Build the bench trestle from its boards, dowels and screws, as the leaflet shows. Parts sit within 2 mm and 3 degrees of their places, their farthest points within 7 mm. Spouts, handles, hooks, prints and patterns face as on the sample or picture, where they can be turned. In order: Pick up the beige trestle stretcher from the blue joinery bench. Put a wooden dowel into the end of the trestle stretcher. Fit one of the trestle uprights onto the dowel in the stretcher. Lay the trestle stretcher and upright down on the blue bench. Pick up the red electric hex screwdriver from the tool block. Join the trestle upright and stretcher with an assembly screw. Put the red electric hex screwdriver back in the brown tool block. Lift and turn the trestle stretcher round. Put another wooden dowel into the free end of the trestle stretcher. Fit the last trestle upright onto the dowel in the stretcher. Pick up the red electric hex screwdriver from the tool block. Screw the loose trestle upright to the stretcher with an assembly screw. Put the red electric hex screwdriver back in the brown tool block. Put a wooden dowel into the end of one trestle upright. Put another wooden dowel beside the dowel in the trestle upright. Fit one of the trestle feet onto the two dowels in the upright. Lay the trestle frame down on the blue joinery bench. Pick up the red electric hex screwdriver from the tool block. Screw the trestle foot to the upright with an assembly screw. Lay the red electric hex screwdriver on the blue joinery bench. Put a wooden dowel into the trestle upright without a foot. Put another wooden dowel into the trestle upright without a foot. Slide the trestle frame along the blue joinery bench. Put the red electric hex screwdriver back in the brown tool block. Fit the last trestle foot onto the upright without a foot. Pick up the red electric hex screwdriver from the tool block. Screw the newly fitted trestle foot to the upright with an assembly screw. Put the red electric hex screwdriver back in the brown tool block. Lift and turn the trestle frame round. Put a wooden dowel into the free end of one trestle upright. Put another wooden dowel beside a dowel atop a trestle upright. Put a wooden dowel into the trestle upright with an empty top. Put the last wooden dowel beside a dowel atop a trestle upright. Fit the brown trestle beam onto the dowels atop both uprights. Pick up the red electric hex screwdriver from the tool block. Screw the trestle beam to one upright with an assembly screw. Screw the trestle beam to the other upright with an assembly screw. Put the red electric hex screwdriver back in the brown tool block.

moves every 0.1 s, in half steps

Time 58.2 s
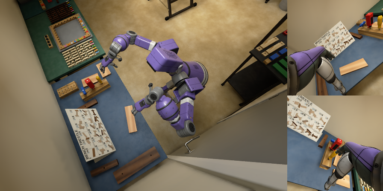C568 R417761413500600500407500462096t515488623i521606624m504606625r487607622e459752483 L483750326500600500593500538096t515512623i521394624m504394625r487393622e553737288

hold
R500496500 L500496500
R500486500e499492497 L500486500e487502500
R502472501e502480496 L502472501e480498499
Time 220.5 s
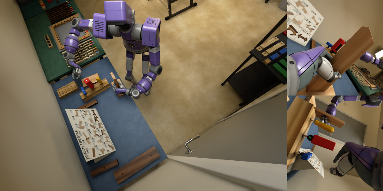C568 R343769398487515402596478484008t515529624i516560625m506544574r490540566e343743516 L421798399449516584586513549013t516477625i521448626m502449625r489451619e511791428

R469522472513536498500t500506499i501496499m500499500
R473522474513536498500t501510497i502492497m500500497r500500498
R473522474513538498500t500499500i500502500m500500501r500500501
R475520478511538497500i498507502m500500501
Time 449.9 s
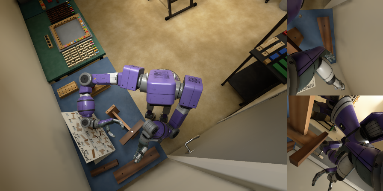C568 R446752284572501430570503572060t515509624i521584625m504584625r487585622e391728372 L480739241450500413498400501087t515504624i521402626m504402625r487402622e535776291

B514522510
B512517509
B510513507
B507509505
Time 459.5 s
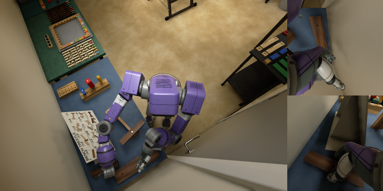C568 R407817226480589459460531586062t515508624i521585625m504585625r487586621e425743292 L483739229452500412498400501087t515504624i521402626m504402625r487402622e538776280

R528502515 B510489500
R525500513 B510489500
R525500513 B510490500
R522500509 B508491500
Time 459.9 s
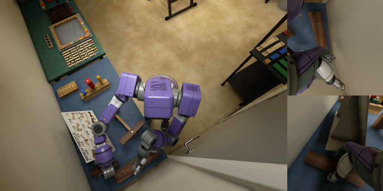C568 R407817226480589458460531586062t515508624i521585625m504585625r487586621e417743291 L477739226452500412498400501087t515504624i521402626m504402625r487402622e532776277

R519500510 B507493500
R516498508 B506494500
R511500506 B504496500
B502497500
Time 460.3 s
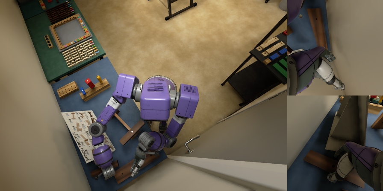C568 R407817225480589459460531586062t515508624i521585625m504585625r487586621e413743290 L474739224452500412498400501087t515504624i521402626m504402625r487402622e529776275

hold
R502498501
hold
R500500500
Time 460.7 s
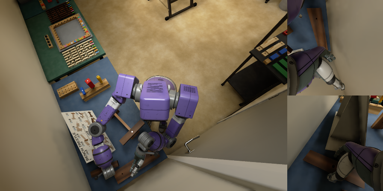C568 R407817226480589459460531586062t515508624i521585625m504585625r487586621e413743290 L474739225452500412498400501087t515504624i521402626m504402625r487402622e529776275

hold
hold
hold
R502498496510500498500
R505498496520502497500
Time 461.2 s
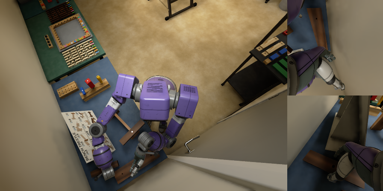C568 R407817226480590461461529587062t515508624i521585625m504585625r487586621e414743289 L474739225452500412498400501087t515504624i521402626m504402625r487402622e529776275

R506498492526502498500
R506498492528500499500
R508504493524500497500
R506510497519502499500
